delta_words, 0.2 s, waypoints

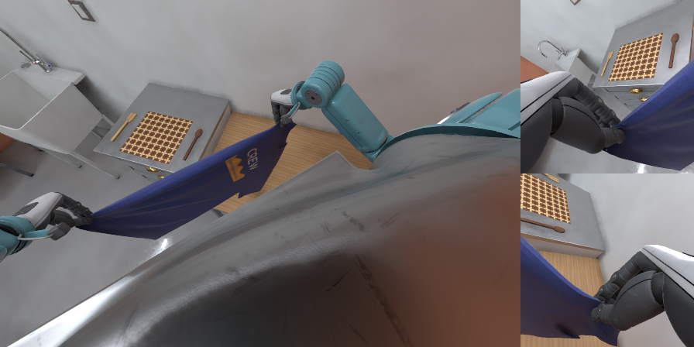R 63 444 404, 0 100 0, -52 0 85, 1, tips 13 32 125, 21 46 124, 4 48 126. L -446 445 91, 0 100 0, 52 0 -85, 0, tips 17 -35 125, 22 -50 126, 5 -50 125. Base. Head -32 65. Camera 1752, 0 90 43, 100 0 0

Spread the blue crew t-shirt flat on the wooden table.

R up 1 tipaway 0 close 1t508542480i496477487m501487492 L left 1 up 1 tipaway 0 close 1t503461480i496525487m499512493 B500500500
